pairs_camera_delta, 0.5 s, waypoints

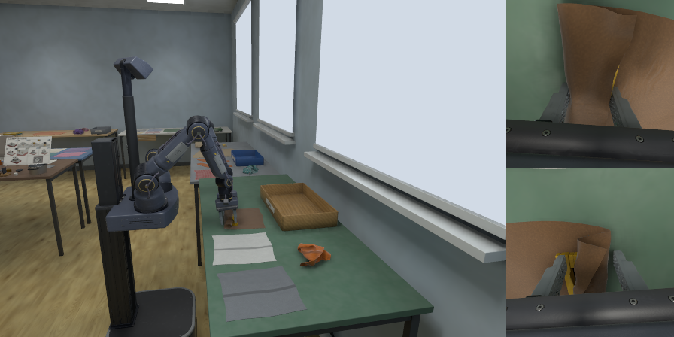R -125 273 1584, 7 95 29, -98 12 -16, 60. L -136 250 1725, 8 99 11, 98 -10 17, 48. Base. Camera 688, 0 -97 -25

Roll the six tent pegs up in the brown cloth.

R: position x=+14 y=+0 z=+2 | L: position x=+0 y=+0 z=+0 grip=-5 | base forward=+0 left=+0 turn_left=+0.0
